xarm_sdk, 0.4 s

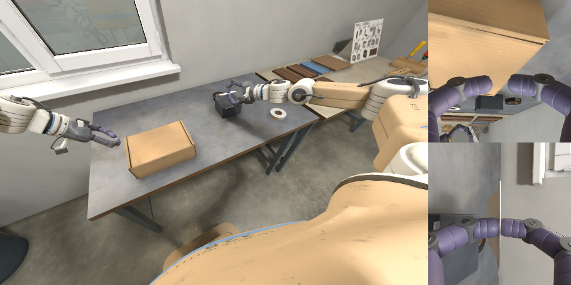R 603 -359 176, 84 41 -36, 40 -2 92, 0, tips 0 -7 129, 0 6 130. L 559 121 148, 19 -54 -82, 94 34 -1, 13, tips 0 15 130, 0 -14 131. Base. Head -27 50. Camera 97 -36 536, 57 -29 -77, -45 -89 0
right.set_servo_cartesian([602.6, -358.6, 175.9, 111.5, -10.4, 111.8])
right.set_gripper_position(0)
right.move_thumb(0.0, -6.6, 128.6)
right.move_index(0.0, 5.8, 129.8)
left.set_servo_cartesian([558.6, 120.7, 148.0, -179.6, 35.1, 110.2])
left.set_gripper_position(87)
left.move_thumb(0.0, 15.4, 130.0)
left.move_index(0.0, -14.1, 130.7)
base.move(0.0, 0.0, 0.0)
head.move(-26.9, 50.0)

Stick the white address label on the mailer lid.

right.set_servo_cartesian([580.7, -256.6, 181.0, 110.3, -10.3, 113.1])
right.move_thumb(0.0, -2.6, 126.1)
right.move_index(0.0, -2.3, 124.1)
left.set_gripper_position(88)
left.move_thumb(0.0, 15.7, 129.8)
left.move_index(0.0, -13.7, 130.3)
